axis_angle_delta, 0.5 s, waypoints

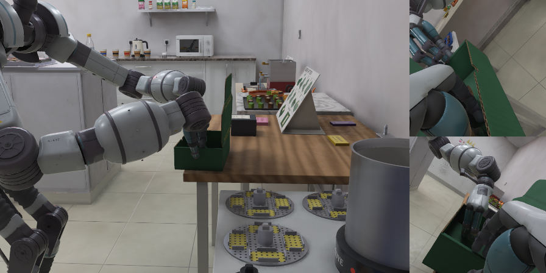R 709 -142 134, 4 41 -91, 8 91 41, 32, tips 21 33 153, 30 85 155, 6 86 154. L 711 48 73, 29 -5 -96, 2 100 -5, 10, tips 20 -42 152, 29 -71 153, 6 -75 154. Base. Camera 798 -1400 492, -5 97 -25, 100 5 -1

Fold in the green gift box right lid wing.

right position: 4.0 -6.2 5.3; rotation: 1.00 -0.02 0.00 9.1; gripper: 2.1; thumb: 0.1 1.1 -0.2; index: 0.0 -0.5 -0.2; middle: 0.0 -0.3 -0.1
left position: 0.1 0.3 -2.2; rotation: 0.85 0.52 -0.05 1.0; gripper: 0.9; thumb: 0.2 -0.2 0.0; index: 0.1 -0.3 0.1; middle: 0.0 0.0 0.0
base: 0.0 0.0 0.0
